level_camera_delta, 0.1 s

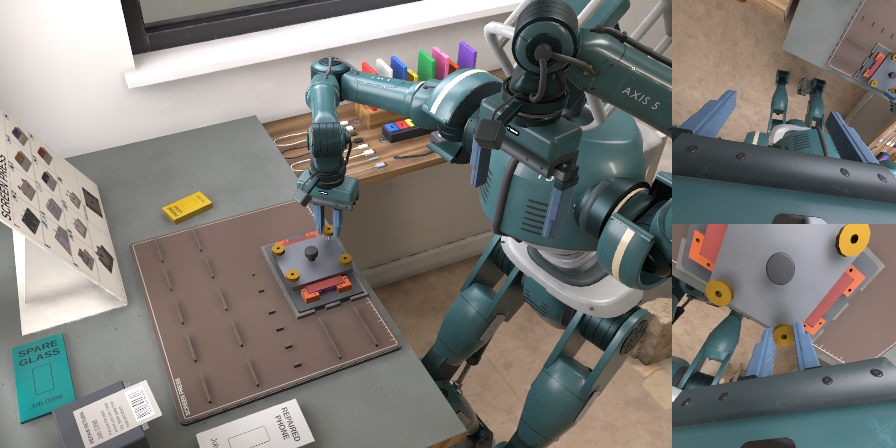R -28 862 1033, -1 100 0, -94 -1 34, 23. L 207 500 648, 0 100 0, -56 0 83, 110. Base. Camera 936, -1 64 77, 100 2 0

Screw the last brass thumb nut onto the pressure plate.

R500503500500500500496 B500500500
